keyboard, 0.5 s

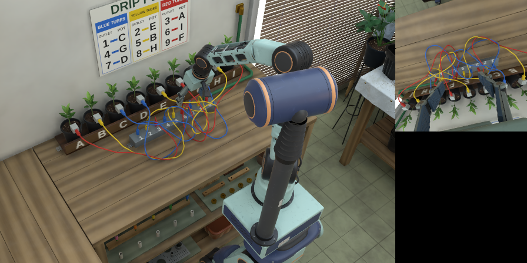R 18 1229 1320, -18 94 28, -81 2 -58, 95. Base. Camera 1486, 3 73 68, 100 -4 0

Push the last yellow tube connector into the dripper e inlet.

> d38 r19 s53 z43
